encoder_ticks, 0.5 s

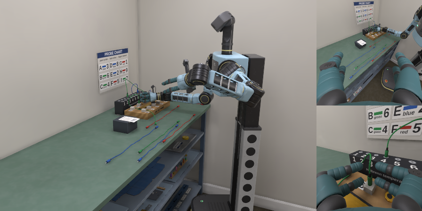R joints 3 9 24 85 88 -29 9, 608 -399 109, 99 8 -6, 8 -100 0, 22, tips 19 -19 109, 19 19 109, -19 19 109, -19 -19 109. L joints 139 106 -111 82 -37 103 -160, 362 461 392, 31 -86 -40, -94 -34 0, 112, tips 19 66 131, 19 -66 131, -19 -66 131, -19 66 131. Torso joints 773. Base. Camera 442 1759 685, 1 -96 -28, -100 -1 0
2085,2149,2318,3011,3049,1716,2145,22,19,-19,109,19,19,109,-19,19,109,-19,-19,109,3627,3250,780,2980,1626,3223,226,112,19,66,131,19,-66,131,-19,-66,131,-19,66,131,773,0,0,2048

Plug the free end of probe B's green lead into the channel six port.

2011,2227,2264,3190,2993,1654,2034,21,19,-19,109,19,19,109,-19,19,109,-19,-20,109,3626,3250,780,2981,1626,3223,227,112,19,66,131,19,-66,131,-19,-66,131,-19,66,131,773,0,0,2048
